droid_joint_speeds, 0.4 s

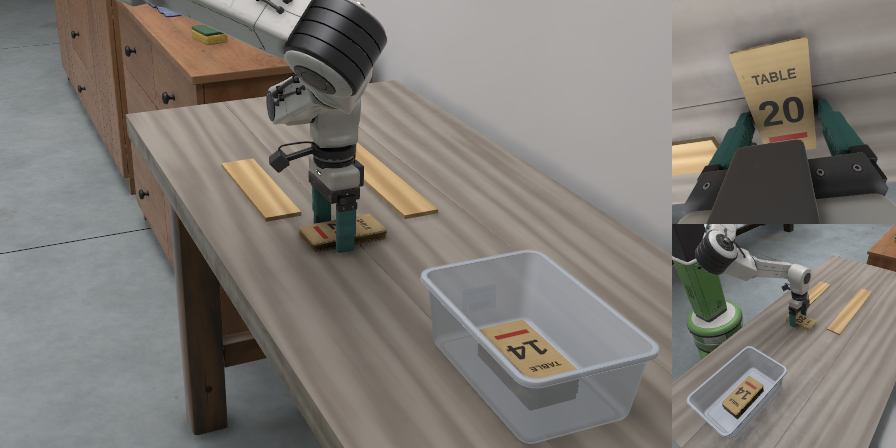R joints 59 81 -135 130 51 -64 85, 659 -20 813, 0 0 -100, 0 -100 0, 82. Torso joints 485. Base. Camera 113 -1283 1498, 36 82 -44, 92 -40 0

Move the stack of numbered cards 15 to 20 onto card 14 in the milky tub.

[0.00, 0.00, 0.00, 0.00, 0.00, 0.00, 0.00, 0.46, 0.000, 0.000, 0.000, 0.000]
